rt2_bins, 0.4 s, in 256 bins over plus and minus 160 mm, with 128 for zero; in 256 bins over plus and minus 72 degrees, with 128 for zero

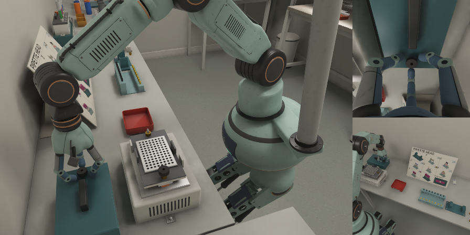R 516 221 82, 0 0 -100, 94 -33 0, 37, tips 0 -27 146, 23 13 147, -23 13 146. Base. Camera 351 721 587, -13 -80 -59, -99 16 0

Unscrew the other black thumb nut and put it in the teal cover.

0 123 130 154 128 128 122 188 128 128 128 128 128 128 128 128 128 128 128 128
